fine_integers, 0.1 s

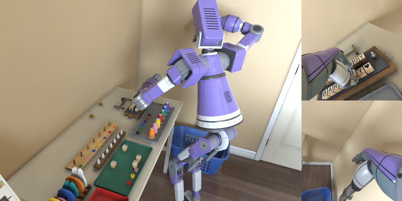R 452 -355 441, 0 0 -100, 100 0 0, 96, tips 15 -12 123, 21 106 124, 4 106 125, -13 107 122. L 455 160 56, 0 0 -100, -82 -58 0, 8, tips 16 -29 124, 16 -61 125, 7 -45 63, -10 -43 56. Base. Camera -760 1061 893, 68 -55 -48, -59 -80 8
45171,-35513,44146,22184,22224,40,9600,1494,-1203,12306,2111,10565,12424,395,10633,12532,-1254,10668,12163,45452,15989,5567,-27889,14418,87,846,1599,-2946,12401,1632,-6090,12517,664,-4494,6287,-986,-4303,5591,0,0,0

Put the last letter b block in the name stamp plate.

45171,-35519,44147,22184,22223,41,9600,1492,-1200,12307,2113,10562,12425,393,10631,12533,-1256,10666,12164,45471,15979,5055,-27892,14419,86,0,1803,-4633,11896,1834,-4604,11982,663,-4505,6294,-985,-4311,5593,1,-6,0
